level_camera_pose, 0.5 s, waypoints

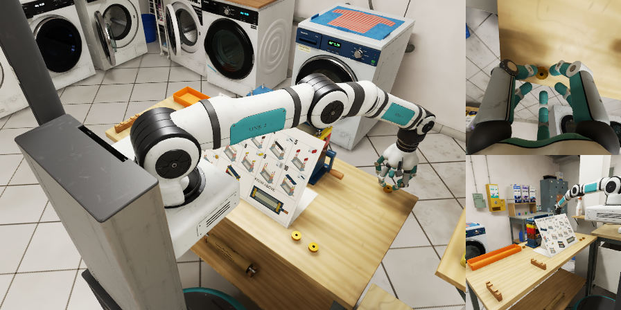R 531 820 786, 0 100 0, -16 0 99, 44, tips 0 -30 146, 29 -9 147, 17 24 146, -17 25 147, -29 -9 147. Base. Camera 879, 0 67 75, 100 1 0
R633705446500600500484500599044t500500500i500500500m500500500r500500500l500500500 B500500500

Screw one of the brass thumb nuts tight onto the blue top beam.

R633715446500600500484500599045l501500500
